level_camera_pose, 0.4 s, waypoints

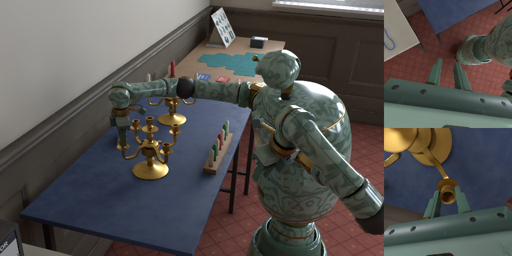R -249 804 1467, 1 100 1, 30 0 -95, 30. L 206 602 937, -23 90 36, 84 -1 54, 26. Base. Camera 985, 2 45 89, 100 -3 0
R438701617501600501530500405030 L551651484477590536584499554026 B500500500

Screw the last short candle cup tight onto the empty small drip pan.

R438701617501600501530501405043
